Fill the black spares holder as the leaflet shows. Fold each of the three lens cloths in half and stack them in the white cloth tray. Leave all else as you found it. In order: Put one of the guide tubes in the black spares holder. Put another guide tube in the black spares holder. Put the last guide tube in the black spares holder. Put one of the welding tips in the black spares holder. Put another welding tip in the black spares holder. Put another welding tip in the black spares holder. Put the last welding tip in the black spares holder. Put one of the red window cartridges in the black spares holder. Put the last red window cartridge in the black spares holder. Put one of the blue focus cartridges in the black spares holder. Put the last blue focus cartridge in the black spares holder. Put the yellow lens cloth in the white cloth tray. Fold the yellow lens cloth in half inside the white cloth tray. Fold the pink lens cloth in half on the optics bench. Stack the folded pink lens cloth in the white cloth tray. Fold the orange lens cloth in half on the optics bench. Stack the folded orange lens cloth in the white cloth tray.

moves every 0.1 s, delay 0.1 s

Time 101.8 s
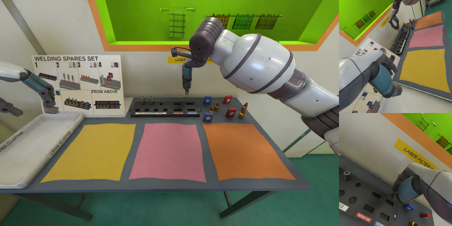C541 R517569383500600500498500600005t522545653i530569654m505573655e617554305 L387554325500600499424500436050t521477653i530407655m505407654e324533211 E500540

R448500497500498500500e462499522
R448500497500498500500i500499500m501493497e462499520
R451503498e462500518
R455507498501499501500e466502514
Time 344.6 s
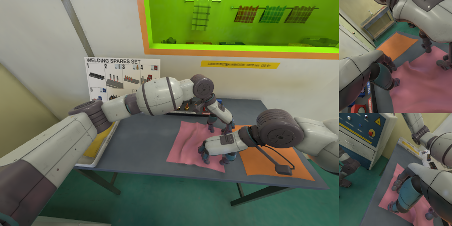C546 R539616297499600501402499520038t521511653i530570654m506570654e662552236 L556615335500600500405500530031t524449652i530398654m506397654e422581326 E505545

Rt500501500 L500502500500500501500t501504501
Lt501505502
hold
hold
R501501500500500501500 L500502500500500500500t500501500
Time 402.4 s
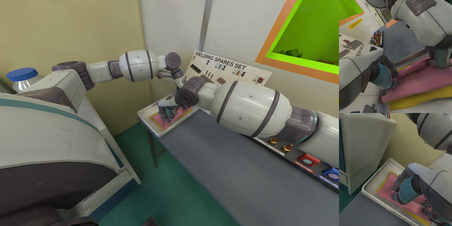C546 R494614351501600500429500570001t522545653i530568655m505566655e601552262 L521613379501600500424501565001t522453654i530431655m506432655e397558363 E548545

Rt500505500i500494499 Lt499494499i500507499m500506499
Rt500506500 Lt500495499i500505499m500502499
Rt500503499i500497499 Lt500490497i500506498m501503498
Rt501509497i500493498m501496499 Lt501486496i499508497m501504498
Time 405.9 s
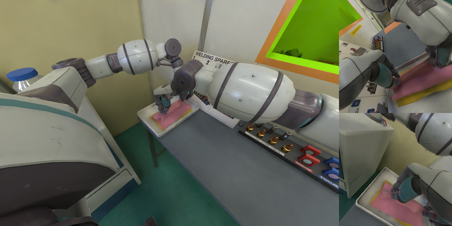C546 R489599355500600500429500570000t521546654i530563655m506561655e597544266 L518598381499600500429500571000t522452655i530434656m506437655e398555364 E548545

R495486506 L494486506
R494483507 L494484507
R494482508 L494483508e497491500
R493482508 L494482508e497491500
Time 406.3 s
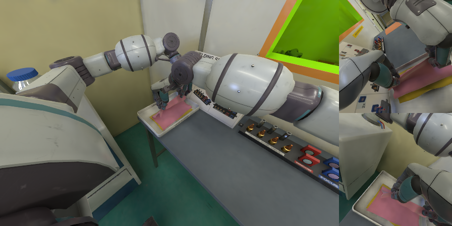C546 R487594358500600500430500571000t521546654i530563655m506561655e596542268 L516593384500600500429500571000t522452655i530434656m506437655e398554364 E548545

R493483508 L493482507e498494500
R492485509 L492486508500500500500
R491489511 L491490511
R490499512e488496509 L490499512
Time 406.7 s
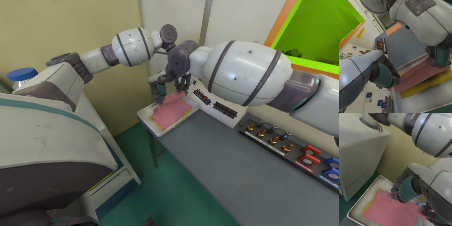C546 R484587361500600500429500571000t521546654i530563655m506561655e592538271 L513586387500600500429500571000t522452655i530434656m506438655e397551364 E548545

R490507512 L490507512
R490512512 L489512512
R490513512 L489513512
R490513513 L489512512
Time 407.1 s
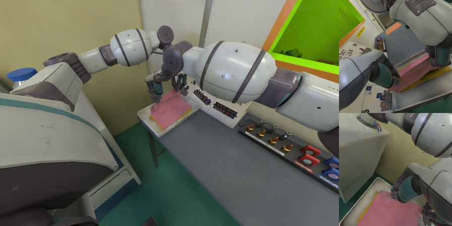C546 R480590366500600500430500571000t521546654i530563655m506561655e587538275 L509589392500600500429500571000t522452655i530434656m506438655e395551364 E548545

R489513512 L490513512
R492515509 L492515510
R495517506 L495517506
R501518500 L500517500
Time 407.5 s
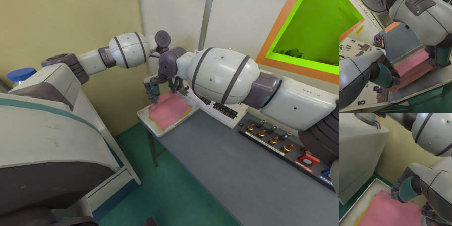C546 R476596370500600500429500571000t521546654i530563655m506561655e582542278 L505595396500600500429500571000t522452655i530434656m506438655e394551363 E548545

R505516495e506505496 L505517494
R508514491500501500500 L508515490
R509511489 L509511489
R508510490 L508509490
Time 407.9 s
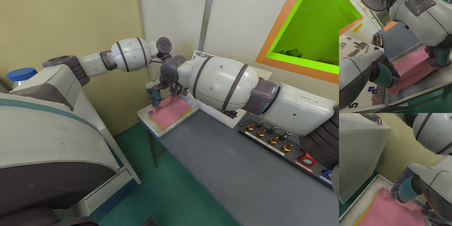C546 R478602368500600500430500571000t521546654i530563655m506561655e584545277 L507601394500600500429500571000t522452655i530434656m506438655e394553362 E548545

R507507492 L507508492
R505505495 L505506495500500499500
R503503496 L503503497
R501502498 L501501498
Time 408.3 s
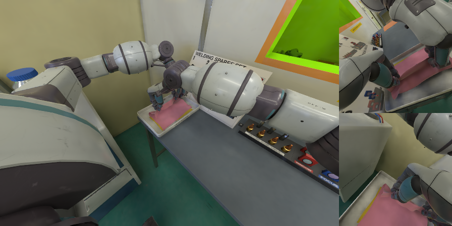C546 R481605365500600500430500572000t521546654i530563655m506561655e587546274 L510604391500600500429500571000t522452654i530434656m506438655e394554363 E548545

hold
hold
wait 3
R501500499499500499500 L501500499499500499500
R502501497498500498500 L502501498498500498500
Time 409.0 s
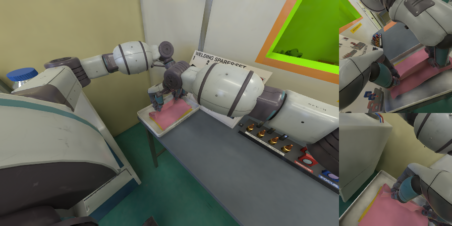C546 R481605365500600500430500571000t521546654i530563655m506561655e588547274 L510604391500600500429500571000t522452654i530434656m506438655e394554362 E548545

R504502495497499496500 L504501496496500497500
R505503493495499495500 L505502494495500496500
R507502493494500494500 L507503492494500495500
R507503492494500494500 L507504491494500494500
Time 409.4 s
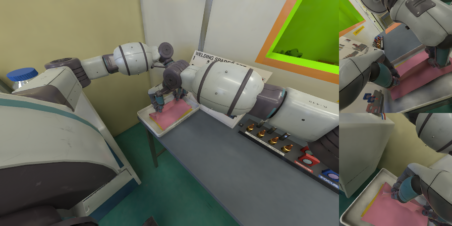C546 R483606363504600496430506571000t521546654i530563655m506561655e587545275 L511605389504600495429506571000t522452654i530434656m506438655e394555362 E548545

R507503492494500493500 L507503491494500493500
R507503491493500493500e494498504 L507503492494500493500
R507503491493500493500e495503503 L507504492494500494500
R507504492494499494500e496506502 L507505493494500494500
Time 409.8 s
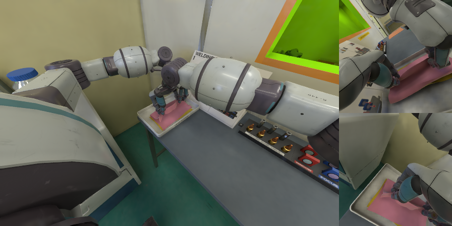C546 R486607359513598487431519570000t521546654i530563655m506561655e585542276 L515606385513598487430518570000t521452655i530434656m506438655e393556362 E548545

R507507493 L506508493
R505509494 L505509495
R504511495 L504511495
R503510497 L503510496e502501501
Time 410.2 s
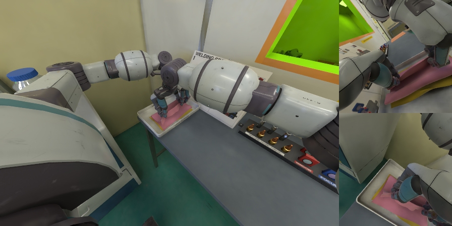C546 R489610356518597482431526568000t521546654i530563655m506561655e585545276 L517609382518597482432526568000t521452655i530434656m506438655e394558361 E548545

R502508498 L502508497e501499501
R501506498 L502505499
R501503499
hold
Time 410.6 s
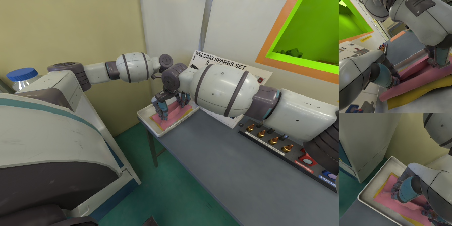C546 R490613355518597482431526568000t521546654i530563655m506561655e586546275 L518612381518597482432525568000t521452654i530434656m506438655e394558362 E548545

hold
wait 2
Rt501509497i500496498m500501499 L500500500t500491497i500505498m500500499
R500499500t500492500i500513502m500517502 Lt500509500i500488501m500483502
R500498500t501476500i500528501m500532502 L500499500t500528500i500471500m500469501
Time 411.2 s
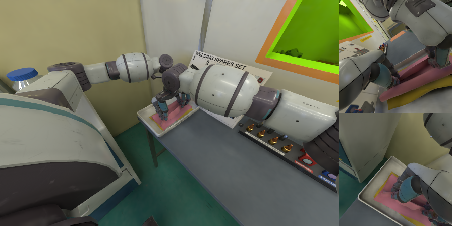C546 R490613355518597482431526568000t521547654i530565655m506562654e586546275 L518611381518597482432525568000t521451654i530433656m506436655e394558362 E548545

R500497500t500466500i500538501m500533501 L500498500t500534500i500467500m500466500
R500497500i500525499m500520498 L500497500i500476498m500479498
Ri500514498m500514498 L500497500t500514498i500488498m500487498
R500498500i500506498 L500497500t500506499
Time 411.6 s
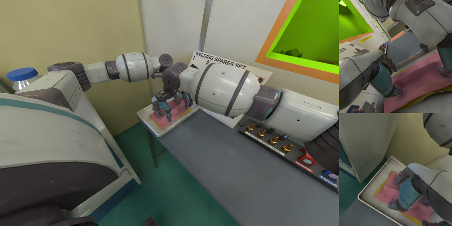C546 R490612355518597482431526568062t521515654i530600656m506596655e586546275 L518611381518597482432525568062t521483654i530400655m505402655e394558362 E548545

R500498500i500503499 L500497500
hold
R499498501 L499498501
R499498501 L499498501
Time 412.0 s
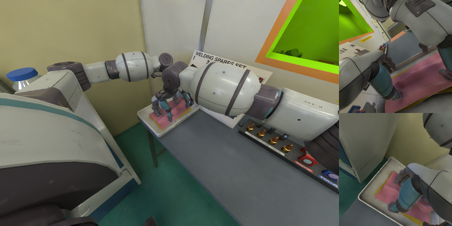C546 R490611355518597482431526568070t521512653i530604655m505603654e586546275 L518610381518597482432525568070t521488653i530397654m505397654e394558362 E548545

R499498501 L499498501
R499499501 L499498501
R499499502 L499498502
R498499502 L498499502
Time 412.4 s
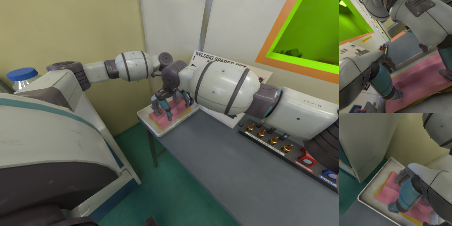C546 R489610355518597482431526568070t521512653i530604655m505603654e586545276 L518609381518597482432525568070t521488653i530397654m505397654e394557362 E548545

R498499502 L498499502
R498499502 L498499502
R498499503 L498499503
R498499503 L498500503
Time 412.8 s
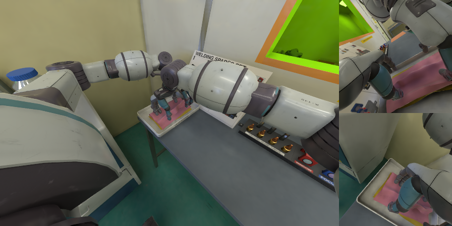C546 R488610356518597482431526568070t521512653i530604655m505603654e585545276 L517608382518597482432525568070t521488653i530397654m505397654e394557362 E548545

R498499503 L497500503
R498500502 L497500502
R498500502 L497500502
R498500501 L498500502
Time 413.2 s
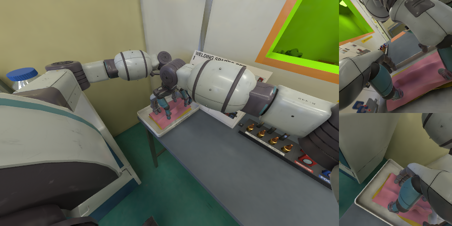C546 R488610357518597482431526568070t521512653i530604655m505603654e584545277 L516608383518597482432526568070t521488653i530397654m505397654e393557361 E548545

R498500501 L498500502
hold
L500500501
hold
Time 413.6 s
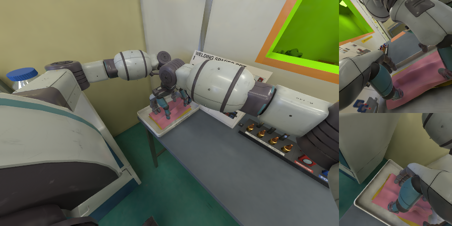C546 R487610358518597482431526568070t521512653i530604655m505603654e583545277 L515608384518597482432526568070t521488653i530397654m505397654e393557361 E548545

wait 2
R501498500 L500498500t500495500i500504500m500503500
R501496500501501502500 L500496499502500501500t500491500i500507500m500507500
R501493499503501503500 L501493499503500503500t500488500i500510500m500510500
R501491498505501504500 L501491499505500505500t500489500i500511500m500511500
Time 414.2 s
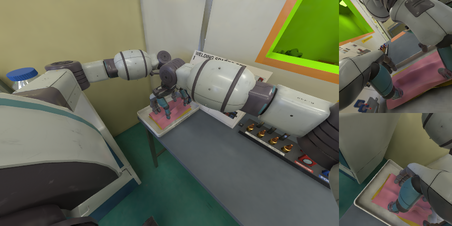C546 R487609358518597482431525568070t521513653i530604655m505603654e584545277 L516608384518597483432525569063t521484653i530401654m505400654e393556361 E548545

R501490498506502505500e514500490 L502490501505500506500t500490500i500511500m500511500
R501490497506502506500e515502489 L502490503506500506500t500491500i500506500m500510500
R500491495506502506500e516504488 L503493506506501506500t500499499i500501500m500501500
R500492493506501506500e515506488 L504497509506500506500t500501500i500501500m501500500
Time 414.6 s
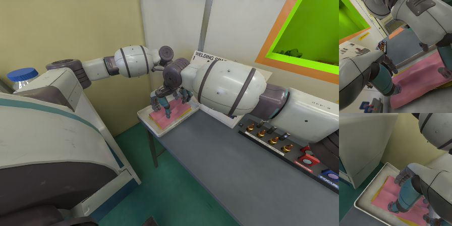C546 R487606357511599489432515572070t521513653i530604655m506603654e589546273 L516604385510599490430515570037t521471653i530413654m506413654e395556363 E548545

R499492492505501506500 L504499510506500506500t500499500i500504500m500502500
R500493492505501506500 L504498509505500505500t500499500i500501500m500501500
R499495493504501504500 L503499506504500504500t500495499i500502500m500502500
R500497495503501503500 L502500505503500503500t500498500i500501500m500502500
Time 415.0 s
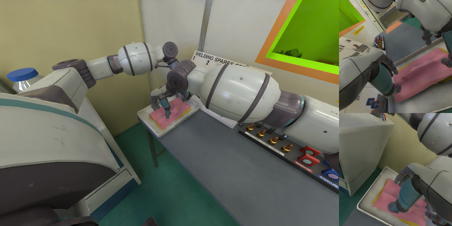C546 R487603355503600497432504573070t521513653i530604655m506603654e595548268 L517604389503600497430504571034t522470653i530416654m506415654e399557364 E548545

L500504503t500498500m500501500
L499508501t500496499i500503499m500501499
L500511500t500501500i500499500m500499500
L500510500t500498500i500501500m500501500
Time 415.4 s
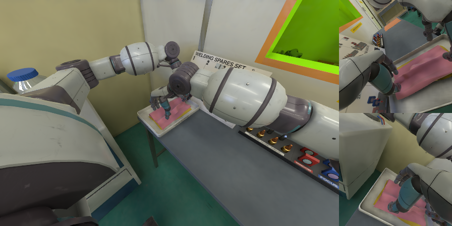C546 R486602353500600500433500574070t521513653i530604655m506603654e597550267 L517605390500600500430500571030t522467653i530417654m506416654e401557365 E548545

R500500500 L500510500t500496500i500503500m500502500
L500510500t500494499i500505499
L500511500t500502501i500499501m500500501
L500510500i500497501
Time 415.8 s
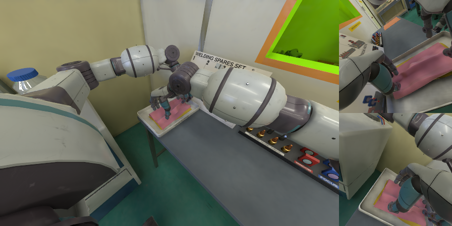C546 R486602353500600500433500574070t521513653i530604655m506603654e596550267 L517609390500600500430500571023t522463652i530420654m506418654e401558365 E548545

hold
Lt500502500
hold
hold
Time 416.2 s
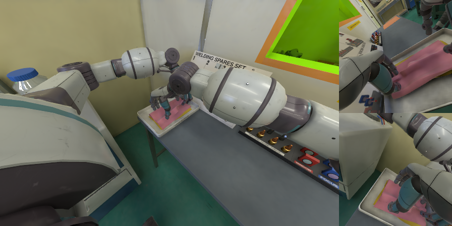C546 R486602353500600500433500574070t521513653i530604655m506603654e596550267 L517612390500600500430500571029t521467653i530417655m506417655e401559365 E548545

hold
L500502500
L499504501
L499505501
L499504501
L500504500
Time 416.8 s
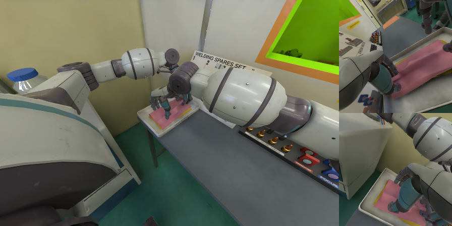C546 R486602353500600500433500574070t521513653i530604655m506603654e596550267 L517613390500600500430500571030t521467653i530417655m506417655e401559364 E548545

L500503500
L500502500
L500502500
hold
hold
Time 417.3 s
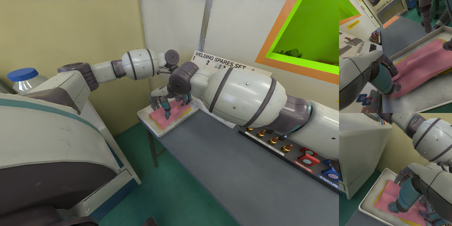C546 R486602353500600500433500574070t521513653i530604655m506603654e597550267 L517614390500600500430500571029t521467653i530417655m506417655e401560364 E548545

Li500499500m500499500
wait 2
Lt500503500i500496500m500496500
L501501499t500507500i499491500m500492500
L502502498t500510500i499487499m500487499
L503502497t500511500i499484499m500484499
L503501497t500510500i500484499m500484499
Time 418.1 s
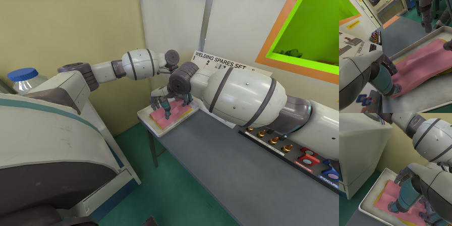C546 R486602353500600500433500574070t521513653i530604655m506603654e597550267 L517614390500600500430500571043t521473653i529410654m506410654e401560364 E548545

L503501498i500487500m500487500
L503501498
L503501498i501501501m500497501
L503501497t500497500i501501501m500496501
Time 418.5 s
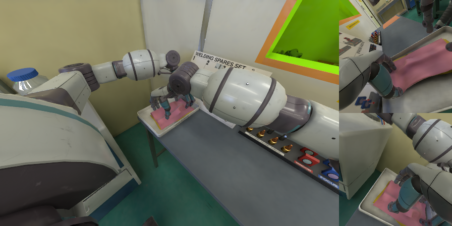C546 R486602353500600500433500574070t521513653i530604655m506603654e597550267 L518614389500600500430500571068t521482653i529393654m506394653e401560365 E548545

L502502498t500493499i500505500m500501501
L502502498t501489499i500506500m500503501
L502502498i500506500
L502502498t500494500i500505501m500503501
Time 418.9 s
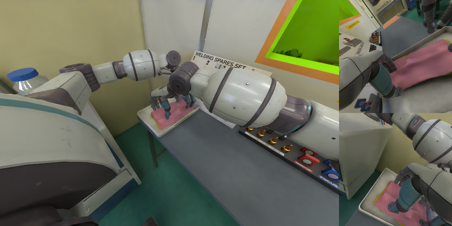C546 R486602354500600500433500574070t521513653i530604655m506603654e597550267 L520614388500600500430500571057t522475652i530398654m506396654e402561365 E548545

Li500503500
Lt499500500m500501500
Lt500501500m500501500
hold
Lt500502500
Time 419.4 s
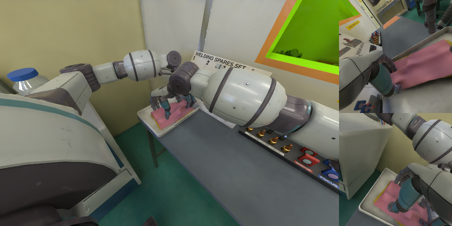C546 R486602354500600500433500574070t521513653i530604655m506603654e597550267 L520614387501600500430501571052t521473653i530402654m506398654e402561365 E548545

hold
Li500499501
L498501502t500501501
L497501503i500499500
L496502504
L496502505
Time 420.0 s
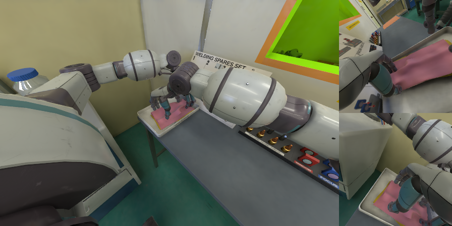C546 R486602353500600500433500574070t521513653i530604655m506603654e597550267 L520614388500600500430500571054t521474653i530401655m506398654e402561365 E548545

L495502505t500501500
L495502504
L496502504m500500501
L496502504
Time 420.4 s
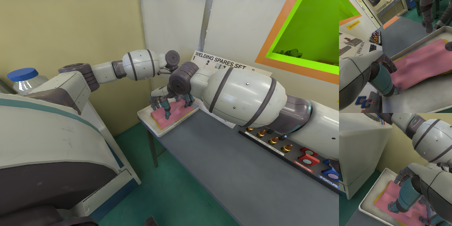C546 R486602353500600500433500574070t521513653i530604655m506603654e597550267 L518614389501600500430501571055t521475653i530400655m506398654e401560365 E548545

L496501505
L496501504
L497501503
L498499502
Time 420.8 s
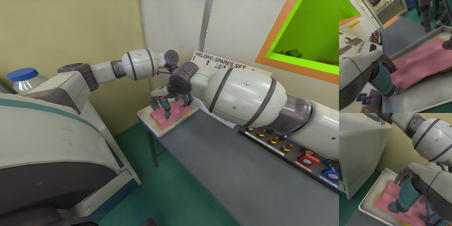C546 R486602353500600500433500574070t521513653i530604655m506603654e597550267 L517614391501600500430501571056t521475653i530400655m506398654e400560364 E548545

L499493501
L500488501
L500483500t500507500i500502500m500504500
L500481500t500508500i500501500m500503500
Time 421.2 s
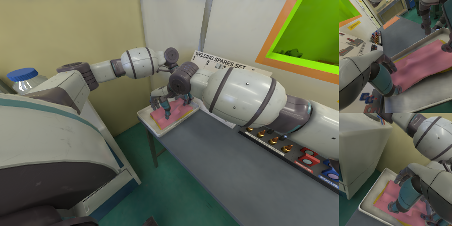C546 R486602353500600500433500574070t521513653i530604655m506603654e596550267 L516611391500600500430500571055t521475653i530400655m506398655e400559364 E548545

L500483500m500502500
L500487500i500499500
hold
hold
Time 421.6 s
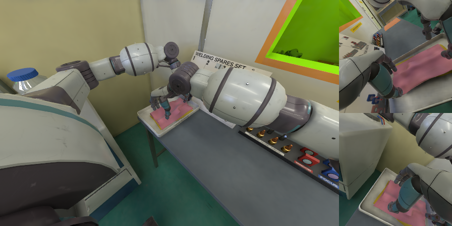C546 R486602353500600500433500574070t521513653i530604655m506603654e596550267 L516605391500600500430500571061t521483653i530401655m506401655e400558365 E548545

hold
L500500500
hold
L500500499501500501500
L500501499502501502500
L500504498503502503500
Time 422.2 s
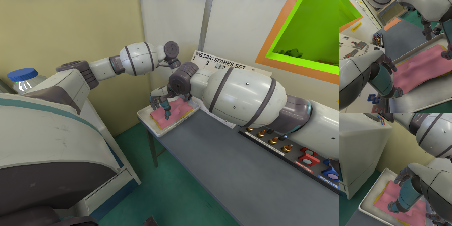C546 R486602353500600500433500574070t521513653i530604655m506603654e597550267 L516605391500600500430499571061t521483653i530401655m506401655e401558365 E548545

L500506497505502504500
L500507495506503506500
L501507496507503507500
L501508497506503506500
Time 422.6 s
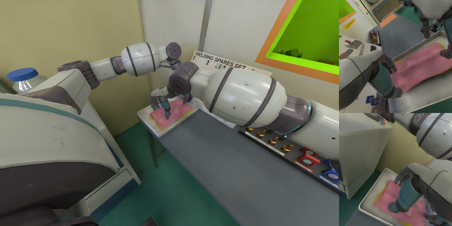C546 R486602353500600500433500574070t521513653i530604655m506603654e597550267 L516607390493599508433489573061t521483653i530401655m506401655e403559366 E548545

L501508499505502504500
L500507499
L500505500
L499504500
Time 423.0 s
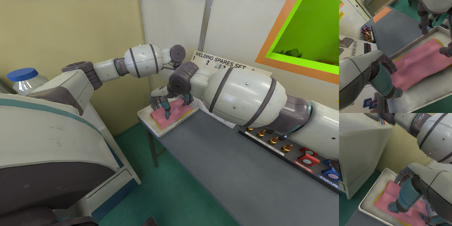C546 R486602353500600500433500574070t521513653i530604655m506603654e596550267 L516610390488598514435482574062t521483653i530401655m506401655e404559366 E548545

L500502500
hold
hold
hold
